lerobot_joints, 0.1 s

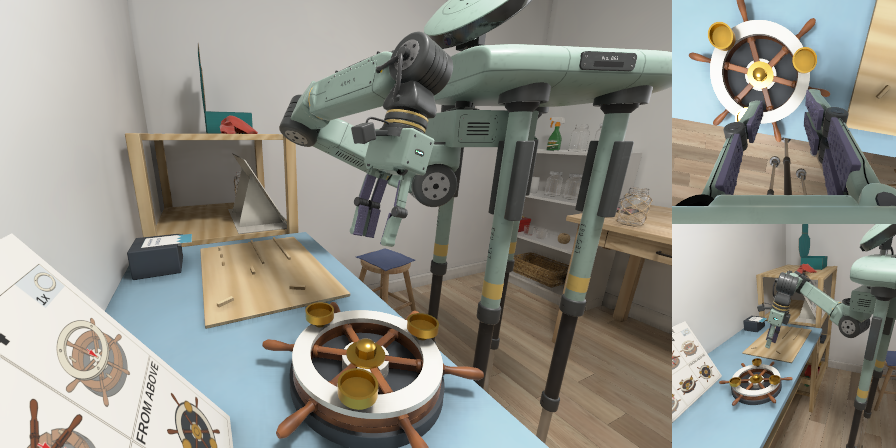R joints 9 113 -64 123 105 -98 -87, 456 333 1007, 27 14 -95, 44 -90 -1, 46. Torso joints 607. Base. Camera 576 770 1144, -12 -95 -28, -99 13 0
{"j1.pos": 8.8, "j2.pos": 112.5, "j3.pos": -64.3, "j4.pos": 123.4, "j5.pos": 105.3, "j6.pos": -98.0, "j7.pos": -86.6, "grip.pos": 38, "t1.pos": 607.1, "forward.pos": 0.0, "left.pos": 0.0, "turn_left.pos": 0.0}

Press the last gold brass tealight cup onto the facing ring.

{"j1.pos": 14.7, "j2.pos": 113.6, "j3.pos": -59.3, "j4.pos": 127.0, "j5.pos": 99.9, "j6.pos": -99.1, "j7.pos": -88.9, "grip.pos": 50, "t1.pos": 607.0, "forward.pos": -0.1, "left.pos": 0.0, "turn_left.pos": 0.0}
